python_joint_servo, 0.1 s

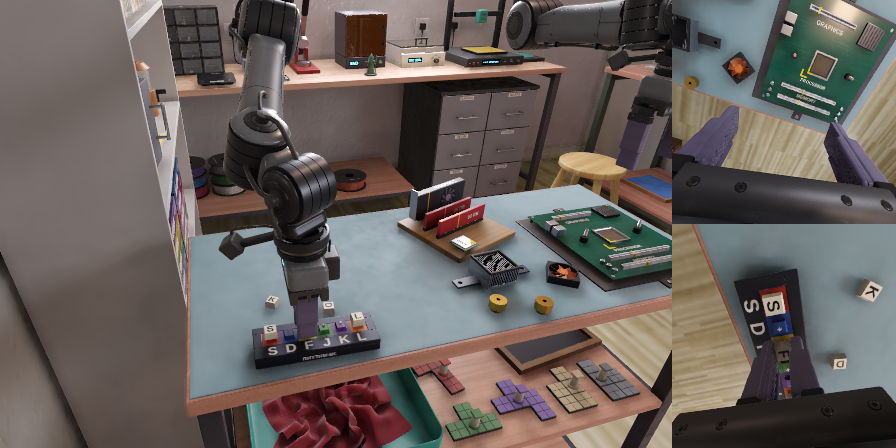R joints 16 18 12 54 -43 -69 -54, 467 -433 43, 0 1 -100, -98 22 0, 17. L joints 18 -4 -12 85 1 -103 12, 524 139 217, 0 0 -100, 0 100 0, 94. Torso joints 701. Base. Camera 908 -599 472, -78 38 -50, 43 90 0
right.servo_j([0.277, 0.322, 0.214, 0.940, -0.743, -1.202, -0.942])
right.gripper.move(0.017)
left.servo_j([0.317, -0.066, -0.214, 1.480, 0.021, -1.804, 0.203])
left.gripper.move(0.094)
torso.move(0.701)
base.move(0.000, 0.000, 0.000)

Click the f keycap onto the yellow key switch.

right.servo_j([0.271, 0.325, 0.203, 0.941, -0.730, -1.186, -0.945])
right.gripper.move(0.030)
left.servo_j([0.317, -0.066, -0.214, 1.482, 0.021, -1.805, 0.203])
